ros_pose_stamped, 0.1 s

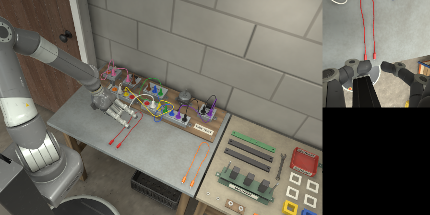R 461 -18 185, 13 -31 -94, -11 -95 30, 17, tips 0 -21 158, 30 125 157, 0 19 160, -30 123 159. Base. Camera -219 -559 1289, 59 25 -77, 46 -89 6
pose: {position: {x: 0.4607, y: -0.0183, z: 0.1855}, orientation: {x: 0.985, y: -0.045, z: 0.072, w: 0.153}}
gripper: {position: 0.0170}
thumb: {thumb_x: 0.0000, thumb_y: -0.0214, thumb_z: 0.1582}
index: {index_x: 0.0303, index_y: 0.1245, index_z: 0.1571}
middle: {middle_x: 0.0000, middle_y: 0.0190, middle_z: 0.1602}
ring: {ring_x: -0.0303, ring_y: 0.1230, ring_z: 0.1586}
base: {forward: 0.0000, left: 0.0000, turn_left: 0.000}

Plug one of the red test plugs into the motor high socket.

pose: {position: {x: 0.4392, y: -0.0203, z: 0.1341}, orientation: {x: 0.993, y: -0.042, z: 0.035, w: 0.109}}
gripper: {position: 0.0168}
thumb: {thumb_x: 0.0000, thumb_y: -0.0217, thumb_z: 0.1574}
index: {index_x: 0.0303, index_y: 0.1243, index_z: 0.1573}
middle: {middle_x: 0.0000, middle_y: 0.0187, middle_z: 0.1601}
ring: {ring_x: -0.0303, ring_y: 0.1252, ring_z: 0.1564}
